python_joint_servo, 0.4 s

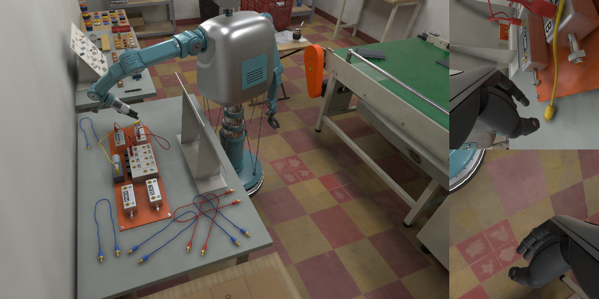R joints -13 15 -1 34 0 -21 2, -21 -416 443, -68 -22 -70, 73 -11 -67, 25, tips 15 27 124, 21 67 125, 4 67 126. L joints 11 90 -50 64 -52 101 -31, 169 558 854, 11 -56 -82, 95 30 -8, 14, tips 15 -26 124, 16 -67 125, 7 -44 75. Torso joints 309. Base. Camera -1139 1018 1795, 57 -48 -67, -63 -78 2
right.servo_j([-0.223, 0.257, -0.025, 0.599, -0.002, -0.364, 0.039])
right.gripper.move(0.025)
right.move_thumb(0.015, 0.027, 0.124)
right.move_index(0.021, 0.067, 0.125)
right.move_middle(0.004, 0.067, 0.126)
left.servo_j([0.197, 1.564, -0.871, 1.125, -0.905, 1.755, -0.549])
left.gripper.move(0.014)
left.move_thumb(0.015, -0.026, 0.124)
left.move_index(0.016, -0.067, 0.125)
left.move_middle(0.007, -0.044, 0.075)
torso.move(0.309)
base.move(0.000, 0.000, 0.000)

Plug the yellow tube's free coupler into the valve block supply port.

right.servo_j([-0.223, 0.257, -0.025, 0.598, -0.001, -0.363, 0.039])
right.move_middle(0.004, 0.067, 0.125)
left.servo_j([0.195, 1.510, -0.871, 1.120, -0.943, 1.698, -0.497])
left.move_index(0.015, -0.067, 0.125)
